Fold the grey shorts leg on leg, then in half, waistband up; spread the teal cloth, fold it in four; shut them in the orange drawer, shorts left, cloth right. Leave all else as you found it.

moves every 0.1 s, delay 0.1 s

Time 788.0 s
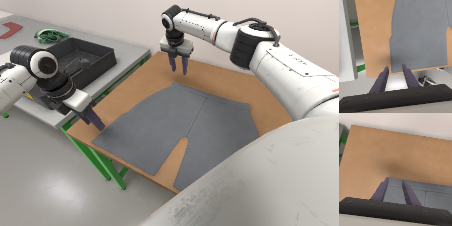C549 R511612420514595527589500455048e548544342 L436612337507599515589500455048e409554255 E465549

hold
hold
hold
R500511499 L501511499
R500522498 L502522498
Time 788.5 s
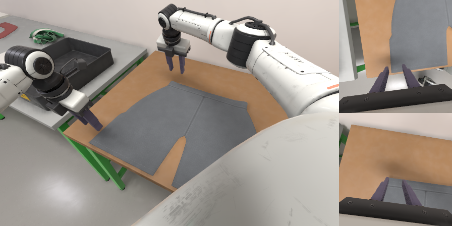C549 R509612420514595527590500456048e547544342 L435612336507599515590500455048e409554255 E464549

R500527498 L502527497
R499526498 L501526497
R500526497 L501526497501500500500
R500524498 L501525498
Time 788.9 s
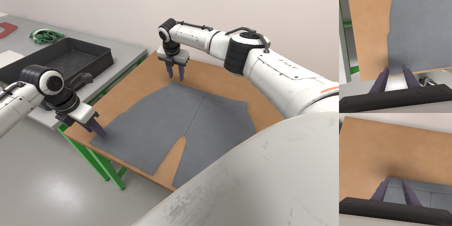C549 R509624419514595527590500456048e546549341 L435624335507599515590500455048e409560253 E464549

R500515499 L501515499
hold
hold
hold
R500500500 L500501500
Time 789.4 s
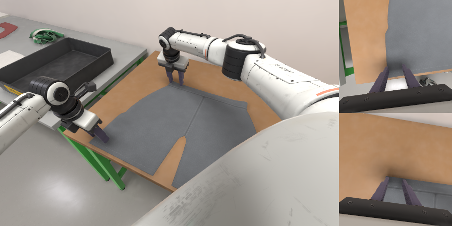C549 R509629418514595527590500456048e545552341 L436629335507599516590500455048e410563252 E464549

R500502500 L500502500
R500503500 L500503500
R500504500 L500504500
R500504500 L500504500
